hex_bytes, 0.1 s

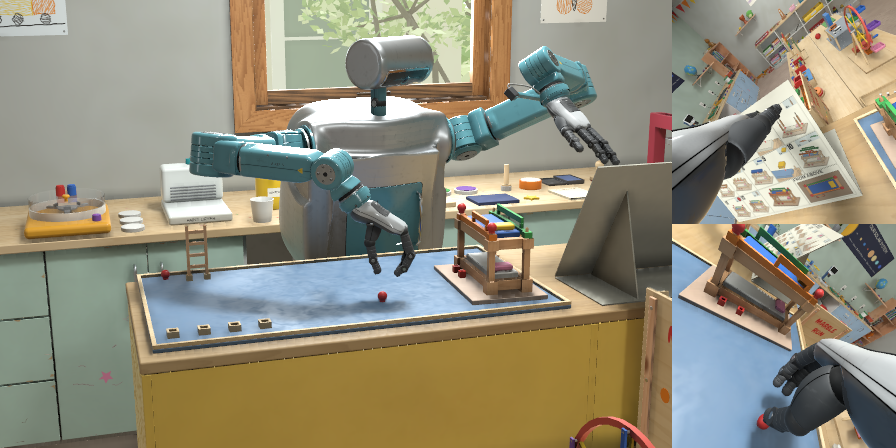R 94 518 1755, 0 100 0, 97 0 -24, 26, tips 15 26 125, 24 68 125, 6 68 125. L 481 350 1923, 0 100 0, -59 0 80, 30, tips 55 -104 75, 27 -143 97, 4 -153 102. Base. Camera 591, 0 24 97, 100 1 0

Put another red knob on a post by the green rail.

7D47E184E7FD8077F3BA9800800800800800800800800800800800800800800800B24800800800800800800800800800800800800
